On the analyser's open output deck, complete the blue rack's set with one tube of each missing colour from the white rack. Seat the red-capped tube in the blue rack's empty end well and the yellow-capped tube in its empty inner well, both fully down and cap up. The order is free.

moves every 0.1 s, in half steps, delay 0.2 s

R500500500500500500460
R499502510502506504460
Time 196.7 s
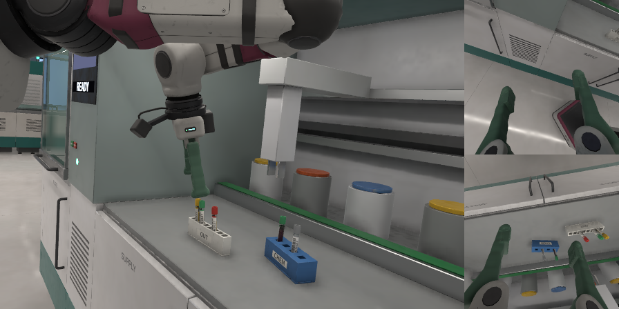C507 R485536411519596521475484595100e518469361 L297545488559563550580459456100e280507403

R499506528507516510460
R497514552513528523500
R498520576516542533460
R497524594518552541460
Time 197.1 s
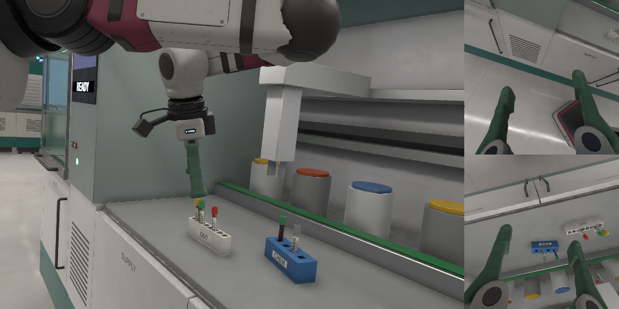C507 R485537416515596523484479596094e518473361 L297545488559563550580459456100e280507403

R495526604518556547460
R495526608516558549460
R495524608511560551468
R495524608509558553500
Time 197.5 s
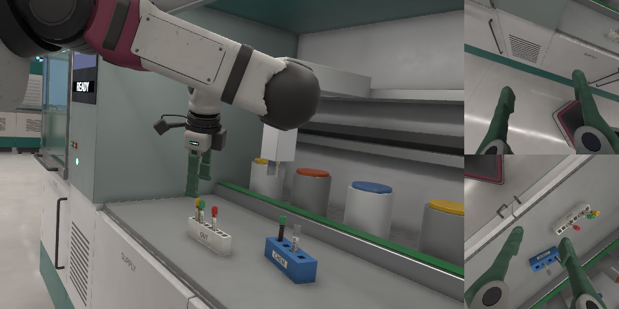C507 R485542436495594533530470591059e515494365 L297545488559563550580459457100e280507403

R495524608505556554500
R496526610503550550500
R498526610502538540500
R499524606501524524500
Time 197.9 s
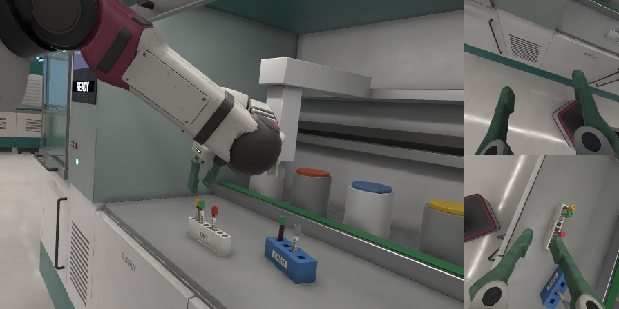C507 R484548460474587543573488567031e507512377 L297545488559563550580459457100e280507403

R497522596
R498518576
R499512552
R503506528
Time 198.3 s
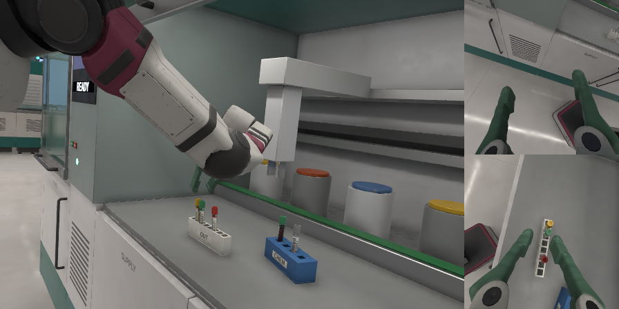C507 R483553481467582547583501556031e497518395 L297545488559563550580459457100e280507403

R503502510
hold
hold
R500502500
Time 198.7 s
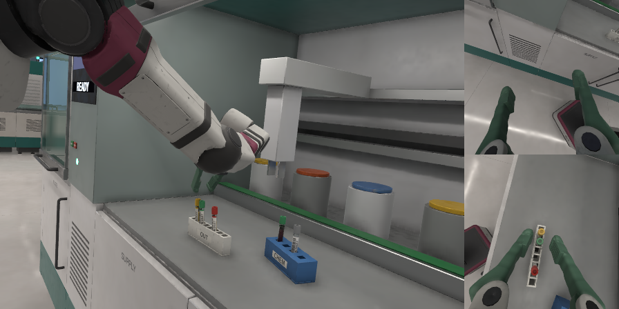C507 R483554487468582547583500556031e493518402 L297545488559563550580459457100e280507403

R498514508
R493530514
R491538518
R489542519500500500478
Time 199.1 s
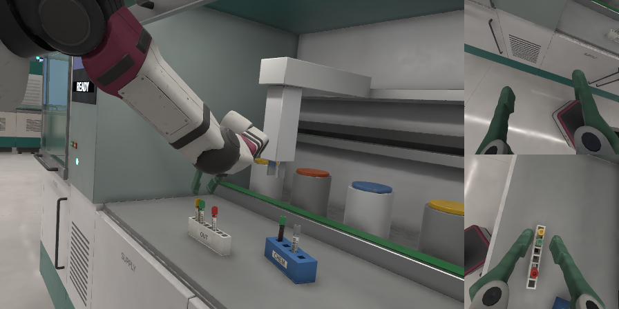C507 R483557488468582548583500556031e493518403 L297545488559563550580459456100e280507403

R491534516
R493524512
R496512506
hold
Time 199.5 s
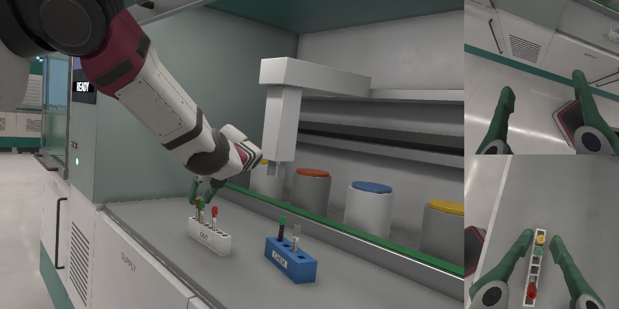C507 R481565492468582547583500556031e488520407 L297545488559563550580459457100e280507403

hold
hold
hold
hold
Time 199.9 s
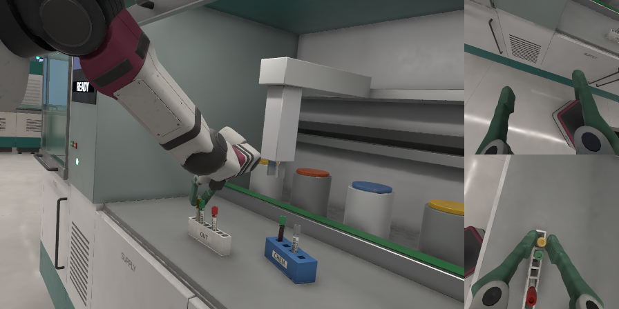C507 R481566492468582548583500556015e487520407 L297545488559563550580459457100e280507403

R500482500500500500494
R498462500
R496448500
R494438500
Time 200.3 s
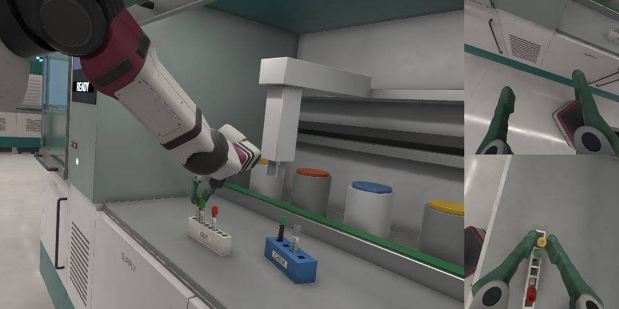C507 R481563492469582548583500555015e488520407 L297545488559563550580459457100e280507403

R494428502500502502500
R494422500500506502500
R502422496500508502500
R510426493500508502500
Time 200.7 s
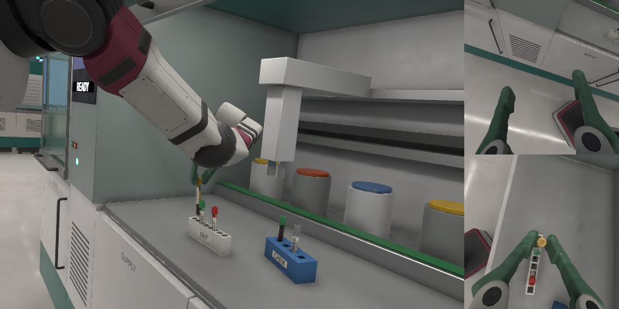C507 R480549492469582548584500554015e491516407 L297545488559563550580459457100e280507403

R533444480500510504500
R556468465500510504500
R577496450502512504500
R587516438502514504500
